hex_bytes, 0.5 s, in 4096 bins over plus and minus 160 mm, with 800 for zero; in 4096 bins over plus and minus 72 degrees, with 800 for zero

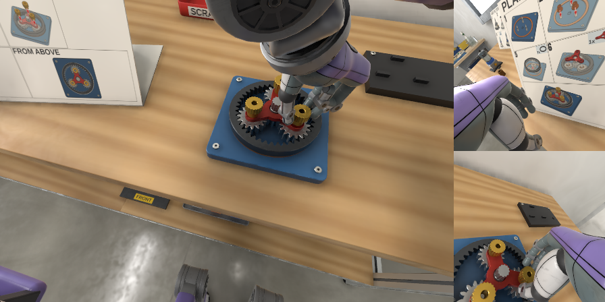R 109 232 203, 0 100 -1, 90 0 44, 27, tips 14 25 124, 24 68 125, 5 66 126, -11 43 55. L -476 190 236, 0 100 0, 70 0 -71, 36, tips 15 -21 124, 24 -72 125, 6 -72 125, -10 -40 66. Base. Head 15 60. Camera 303, 0 86 50, 100 0 0

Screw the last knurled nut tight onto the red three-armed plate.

8017FC80080B8051B0AFC8077F480080080E7FC80D81A8018077E4868800800800800800800A0B800800800800800800800800800800800800800800800800800
